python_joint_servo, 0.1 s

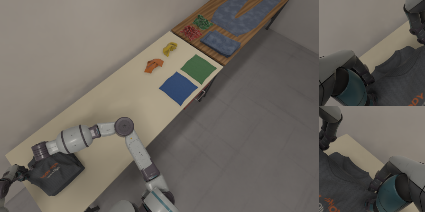R joints 139 20 -86 87 77 -83 59, 821 86 1042, -13 -2 -99, 98 15 -13, 8, tips 24 45 152, 29 74 154, 6 73 154. L joints 143 54 -92 96 83 -77 38, 820 278 1038, -13 2 -99, -99 9 13, 9, tips 20 -45 152, 30 -73 154, 6 -75 154. Torso joints 287. Base. Camera 190 -249 2178, 28 -33 -90, -73 -68 2
right.servo_j([2.429, 0.348, -1.508, 1.520, 1.343, -1.451, 1.035])
right.gripper.move(0.008)
right.move_thumb(0.024, 0.045, 0.152)
right.move_index(0.029, 0.074, 0.154)
right.move_middle(0.006, 0.073, 0.154)
left.servo_j([2.497, 0.937, -1.609, 1.676, 1.451, -1.349, 0.665])
left.gripper.move(0.009)
left.move_thumb(0.020, -0.045, 0.152)
left.move_index(0.030, -0.073, 0.154)
left.move_middle(0.006, -0.075, 0.154)
torso.move(0.287)
base.move(0.000, 0.000, 0.000)

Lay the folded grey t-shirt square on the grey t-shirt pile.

right.servo_j([2.427, 0.349, -1.510, 1.521, 1.335, -1.445, 1.036])
right.gripper.move(0.000)
right.move_thumb(0.023, 0.056, 0.149)
right.move_index(0.029, 0.065, 0.152)
right.move_middle(0.006, 0.070, 0.152)
left.servo_j([2.493, 0.938, -1.609, 1.674, 1.448, -1.342, 0.665])
left.gripper.move(0.000)
left.move_thumb(0.023, -0.055, 0.149)
left.move_index(0.029, -0.065, 0.152)
left.move_middle(0.006, -0.070, 0.152)
